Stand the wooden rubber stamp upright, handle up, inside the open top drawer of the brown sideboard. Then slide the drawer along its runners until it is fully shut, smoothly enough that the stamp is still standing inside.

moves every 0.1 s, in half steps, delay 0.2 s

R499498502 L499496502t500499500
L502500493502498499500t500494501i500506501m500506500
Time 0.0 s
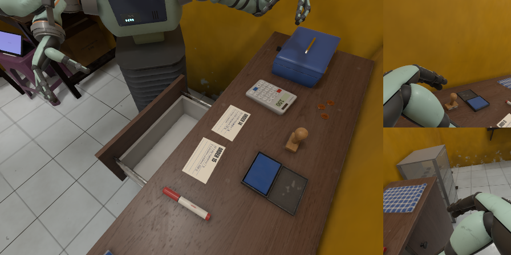C556 R424574338567556452433519428081t513490603i518589604m503590605e339539385 L558565390444554437431512571081t513510603i518411604m503411605e570599485

L507506479504492499500t500489501i500511501m500512500
L512514461508486498500t500487501i500512501m500512500
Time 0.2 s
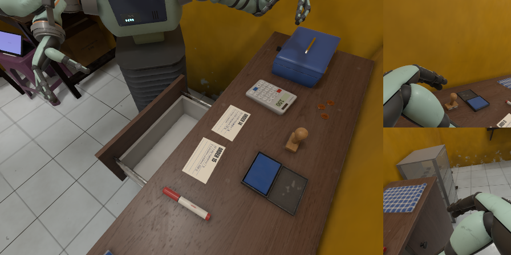C556 R424574338567556452433519428081t513490603i518589604m503590605e339539385 L558565390444555437431511571081t513510603i518411604m503411605e570599485

L519522444512482497500t500494500i500504500m500510500
L524528431513478496500t500496500i500504500m500505500e528460454
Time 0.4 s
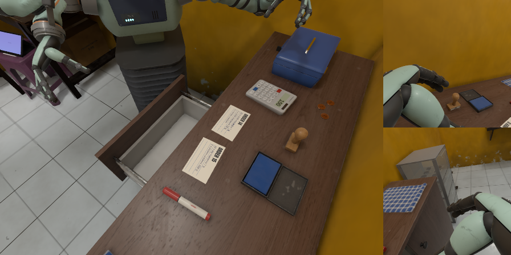C556 R424574338567556452433519428081t513490603i518589604m503590605e339539385 L559566387447556436428510569072t513503604i518419606m503418605e571598484

L527532421515474496500t500495500i500503500m500502500e530450445
R498496501 L529532419516470497500t500483500i500512500m500505500e531436441
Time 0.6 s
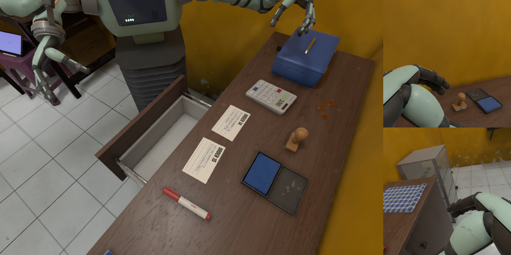C556 R424574338567556452433519428081t513490603i518589604m503590605e339539385 L562569380452560436424507564062t513498605i518422606m503424605e574594481

L528532417516470497500t500499500i500499500m500501500e527424436
L527534415517472495500i500499500
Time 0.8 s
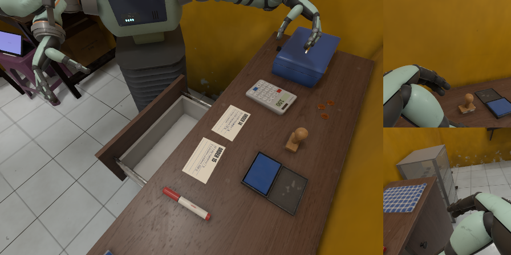C556 R424574338567556452433519428081t513490603i518589604m503590605e339539385 L565574370459565435418504557058t513496605i518425606m503425605e577589475

L528532417517472493500
L531536420515472496500e504426413
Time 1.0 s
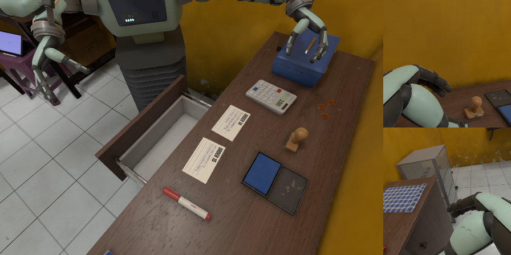C556 R424574338567556452433519428081t513490603i518589604m503590605e339539385 L568578361466569436412501548050t513490605i518428606m504427605e580581468

L534536422513472496500e496490399
R499498502 L523540429511478495500
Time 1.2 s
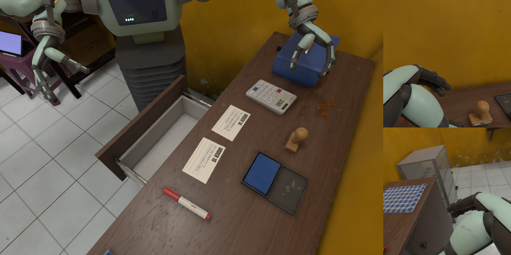C556 R424574338567556452433519428081t513490603i518589604m503590605e339539385 L572583351474574438408500539056t513495605i518426606m503426605e582569460

L507548440507486496500
L498544457504492499500
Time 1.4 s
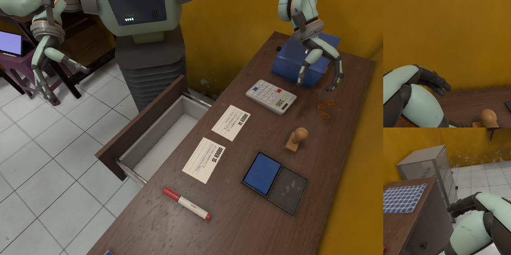C556 R424574338567556452433519428081t513490603i518589604m503590605e339538385 L576587343481578440404500529057t513495605i518426606m503426605e582567450

L493534475
L493518490
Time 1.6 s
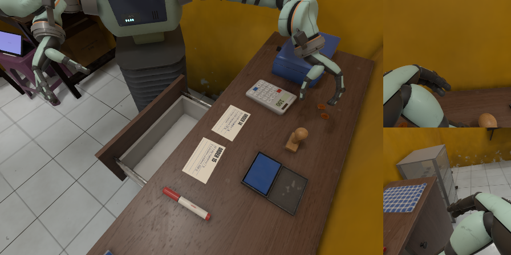C556 R424574338567556452433519428081t513490603i518589604m503590605e339539385 L577593337484579441403500525057t513496605i518426606m503426605e580573441

hold
L498500501
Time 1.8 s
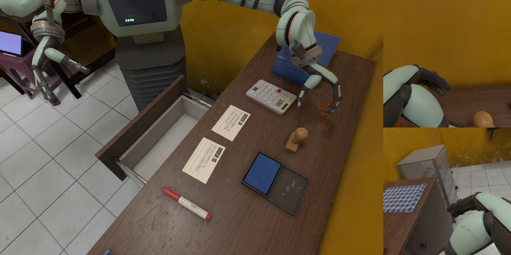C556 R424574338567556452433519428081t513490603i518589604m503590605e338539385 L576597334485580441403500524057t513495605i518426606m503426605e579577437

hold
hold
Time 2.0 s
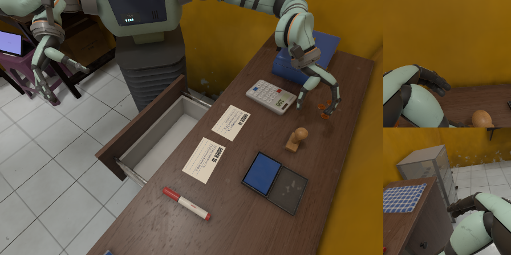C556 R424574338567556452433519428081t513490603i518589604m503590605e338539385 L576597334485580441403500524057t513495605i518426606m503426605e579578437

hold
L499494502
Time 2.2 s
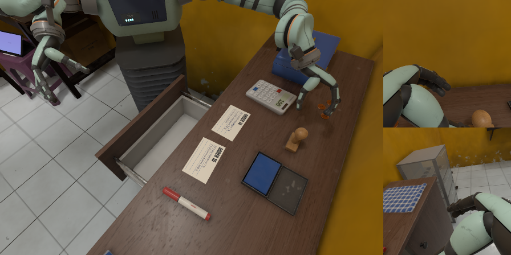C556 R424574338567556452433519428081t513490603i518589604m503590605e338539385 L576597334485580441403500524057t513495605i518426606m503426605e579578437

L499492504
L499492504
hold
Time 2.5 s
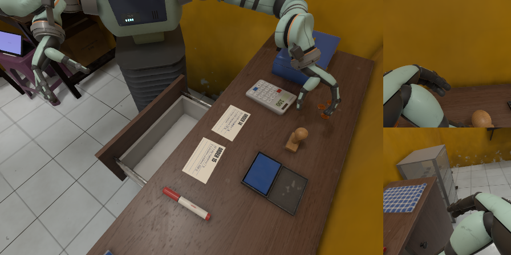C556 R424574338567556452433519428081t513490603i518589604m503590605e338539385 L576597334485579441403500524057t513495605i518426606m503426605e579578437

hold
L493506496t500498500m500502500
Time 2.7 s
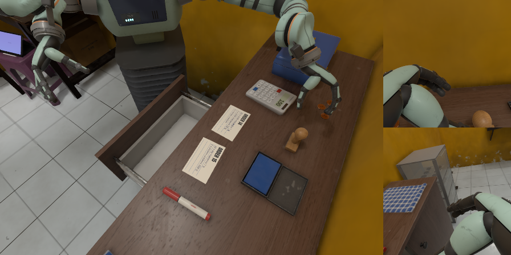C556 R424574338567556452433519428081t513490603i518589604m503590605e338539385 L576597334485579441403500524057t513495605i518426606m503426605e579578437

L486516487t500495500i500503500m500505500
L479524479
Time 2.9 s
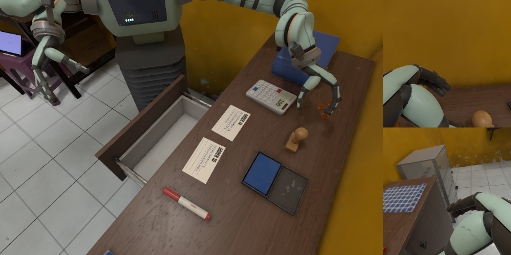C556 R424574338567556452433519428081t513490603i518589604m503590605e338539385 L576597334485579441403500524057t513495605i518426606m503426605e579578437

L478532473t500495500i500504500m500505500
L482534474t500496500i500504500m500504500
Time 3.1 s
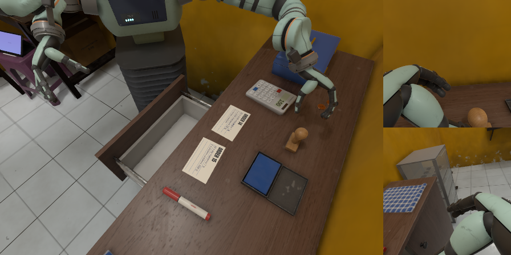C556 R424574338567556452433519428081t513490603i518589604m503590605e338539385 L574600332485580441403500524053t513493605i518427606m504429605e578579435

L487532477t500496500i500504500
L493526481i500504500
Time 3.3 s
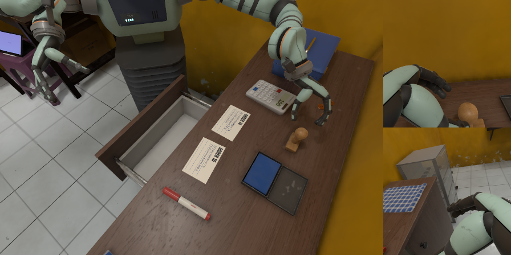C556 R424574338567556452433519428081t513490603i518589604m503590605e339539385 L572604329485580441403500524048t513491605i518429606m504431605e576583432

L494520485t500497500i500502500m500502500
L496508493498500499500t500499500i500502500m500501500
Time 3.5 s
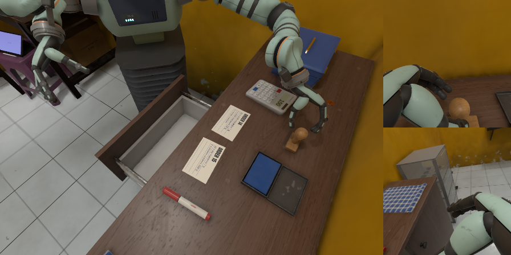C556 R424574338567556452433519428081t513490603i518589604m503590605e338539385 L571608326485580441403500524044t513488605i518431606m504433605e574586429

hold
L499496502t500501500
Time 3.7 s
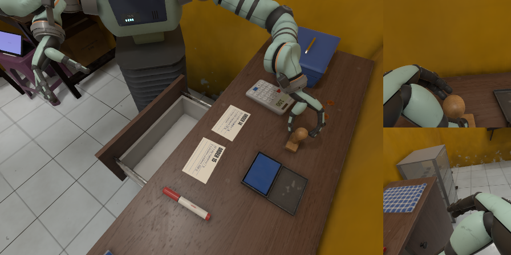C556 R424574338567556452433519428081t513490603i518589604m503590605e338539385 L570610324485579441403500525041t513487605i518433606m504434605e573587428

Lt500498500i500503500m500503500
Lt500496500i500505500m500505500
Lt500495500i500506500m500505500
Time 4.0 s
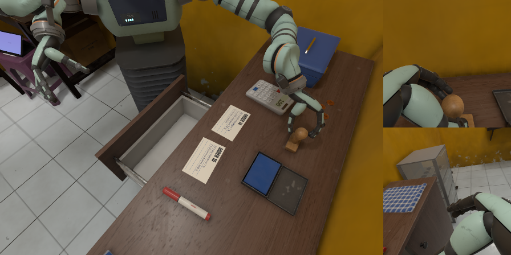C556 R424574338567556452433519428081t513490603i518589604m503590605e338539385 L570610324485579441403500525041t513487605i518434606m504434605e573588428

Lt500495500i500506500m500505500
Lt500496500i500506500m500505500
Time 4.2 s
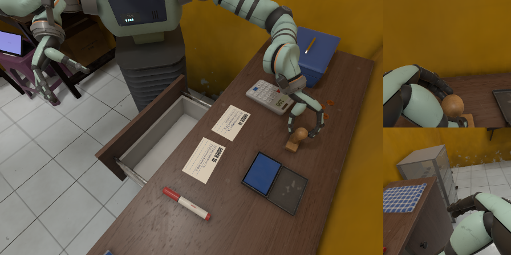C556 R424574338567556452433519428081t513490603i518589604m503590605e338539385 L570610324485579441403500524035t513485605i518437606m504438605e573588428

Lt500496500i500506500m500505500
Lt500496500i500507500m500505500
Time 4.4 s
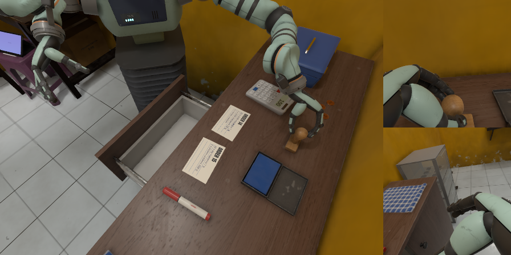C556 R424574338567556452433519428081t513490603i518589604m503590605e338539385 L570610324485579441403500524030t513482605i518440606m504440605e573588428

Lt500497499i500503499m500501499
Lt500490498i500506498m500502499
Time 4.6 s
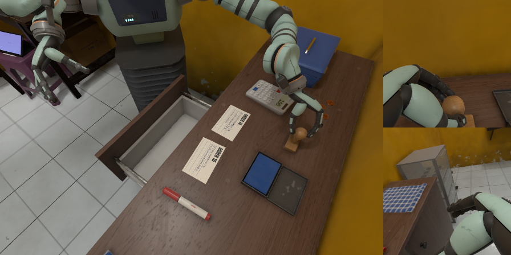C556 R424574338567556452433519428081t513490603i518589604m503590605e338539385 L570610324485579441403500524027t513482605i518443606m504442606e573588428

Lt501484496i500508497m500503498
L499494502t501487497i500507498
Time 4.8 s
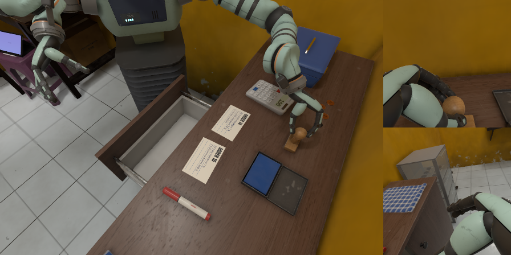C556 R424574338567556452433519428081t513490603i518589604m503590605e338539385 L570610324485579441403500524026t513482605i518444606m504443605e573588428

L499480502i499508498m500504499
L501460502m500505499
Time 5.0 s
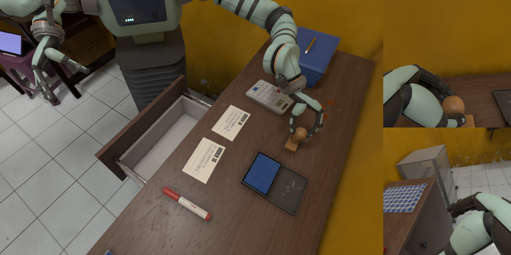C556 R424574338567556452433519428081t513490603i518589604m503590605e338539385 L570610324485579441403500524024t513480604i518444605m503443605e573588428

L499438502
L499426502
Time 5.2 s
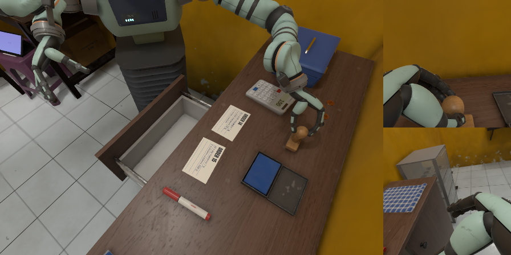C556 R424574338567556452433519428081t513490603i518589604m503590605e338539385 L571607324485579441403501524024t513480604i518444605m503443605e573587428

L499430502
L499444502
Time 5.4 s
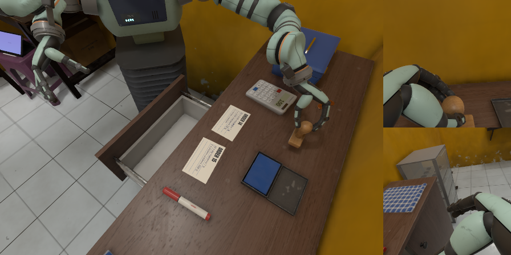C556 R424574338567556452433519428081t513490603i518589604m503590605e338539385 L571600324485579441403500524024t513480604i517444605m503443605e574585427

L499468502
L499488502
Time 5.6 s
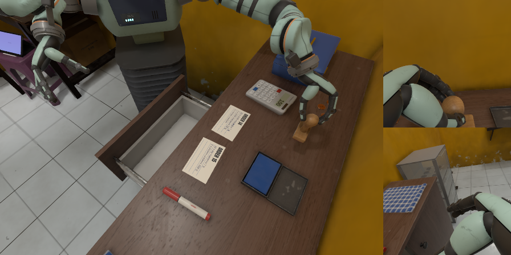C556 R424574338567556452433519428081t513490603i518589604m503590605e338539385 L571593324485579441403500524024t513480604i517444605m503443605e574582426

hold
hold
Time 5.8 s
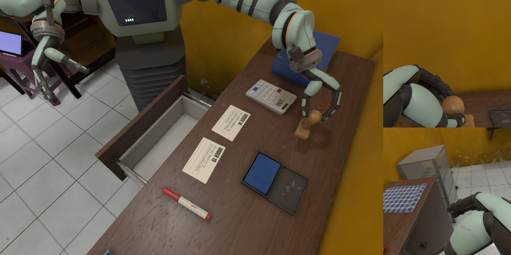C556 R424574338567556452433519428081t513490603i518589604m503590605e338539385 L571591324485579441403500524024t513480604i517444605m503443605e574580425

hold
L496496501e499496496
L473504493500508500500e494502487
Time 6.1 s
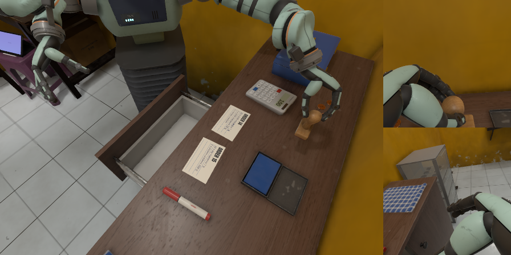C556 R424574338567556452433519428081t513490603i518589604m503590605e338539385 L570591324485579441403500524024t513480604i517444605m503443605e574580425

L411518474500526500500e480522466
L326532454500550500500e457540439
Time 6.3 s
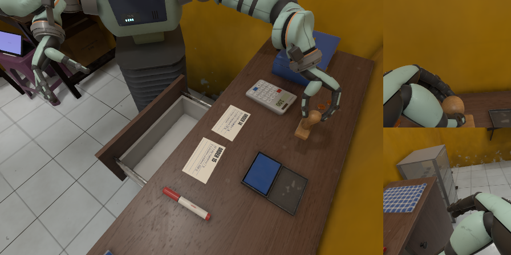C556 R424574338567556452433519428081t513490603i518589604m503590605e338539385 L570591324485579441403500525024t513480604i517444605m503443605e574580425

L247532453500572500500t501487497e432548416
L190518473500588500500t501485496i500510497e409544401
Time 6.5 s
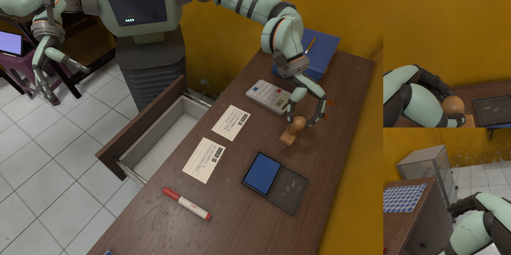C556 R424574338567556452433519428081t513490603i518589604m503590605e338539385 L556595320477579444407500538024t513480604i517444605m503443605e572582422

L171502508501594502500t501484496i500511497m501506498e394530401
L191486542501590502500t501483496e391516413
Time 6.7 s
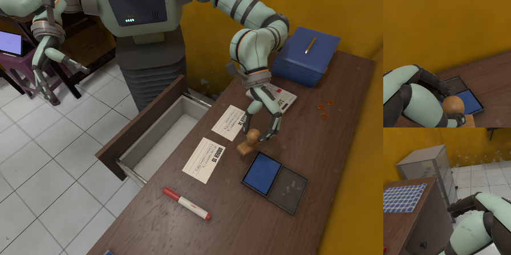C556 R424574338567556452433519428081t513490603i518589604m503590605e339539385 L526598315462580453423500563024t513480604i517444605m503443605e565587413

L251478562499576502500e403506432
L335482556499554502500m500506498e434502459
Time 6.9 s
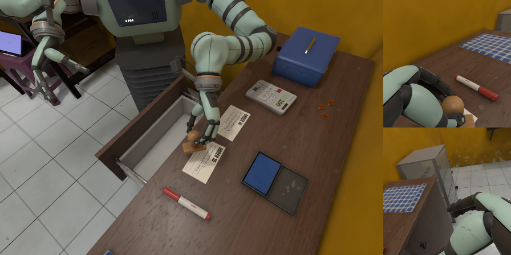C556 R424574338567556452433519428081t513490603i518589604m503590605e339539385 L489599317448580469449500586024t513480604i518444605m504443605e554590402

L424488532501526502500
L479494512
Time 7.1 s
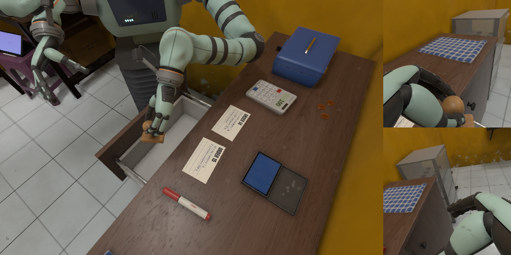C556 R424574338567556452433519428081t513490603i518589604m503590605e339539385 L465597324442580483472500596024t513480604i518444605m504443605e543591394

L499498504501502502500t502486496i499509497m500505498
Lt502488497i499508498
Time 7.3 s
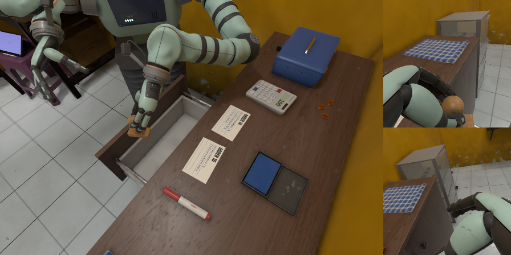C556 R424574338567556452433519428081t513490603i518589604m503590605e338539385 L459596327441580487478500598024t513480605i518444605m504443605e539590392

hold
Lm500504499
